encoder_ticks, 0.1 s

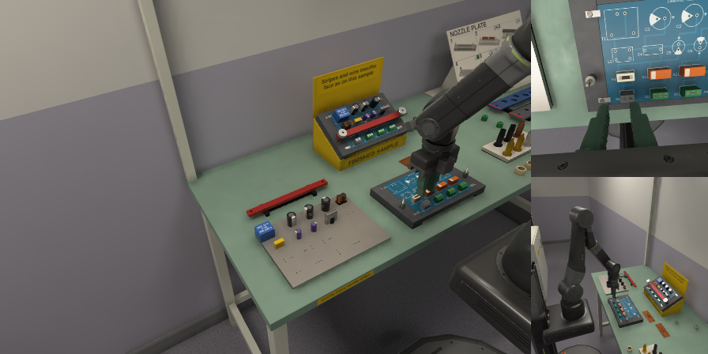R joints -20 22 124 0 34 21, 343 34 82, 0 0 -100, -1 -100 0, 24. Torso joints 506. Base. Camera -99 684 693, 72 -33 -61, -48 -88 -8
1819,2299,3455,2047,2436,2285,24,506,0,0,2048

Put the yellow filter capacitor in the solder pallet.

1742,2291,3413,2048,2489,2360,40,506,0,0,2048
